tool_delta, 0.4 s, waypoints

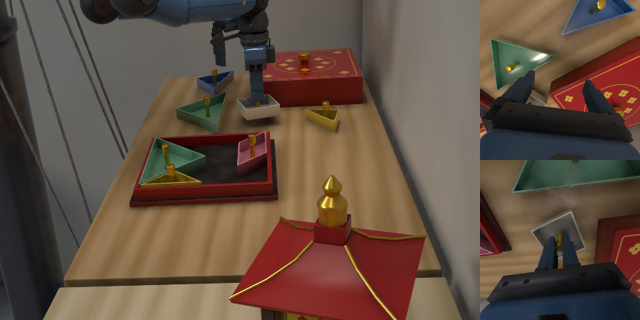R 8 504 1518, 0 100 0, -1 0 100, 15. L -41 450 1674, 0 100 0, 70 0 72, 94. Base. Camera 573, -3 40 91, 100 7 0

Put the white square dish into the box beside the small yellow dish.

R527420451500500487486 L500499500500500500500 B500500500
